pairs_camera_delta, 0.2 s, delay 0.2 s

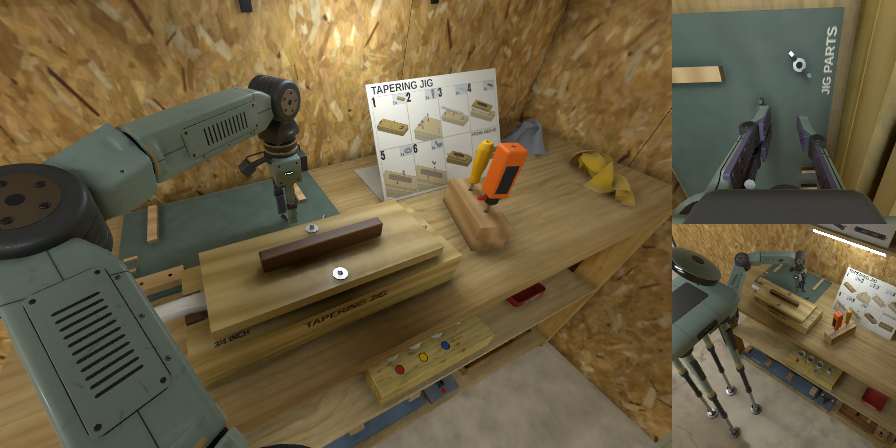R -106 -31 664, 0 75 66, 39 60 -69, 33. Base. Camera 477, 0 -75 -66

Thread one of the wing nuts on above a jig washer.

position x=+14 y=-5 z=-3 rotation rx=+0.0 ry=+18.9 rz=+16.4 | base forward=+0 left=+0 turn_left=+0.0
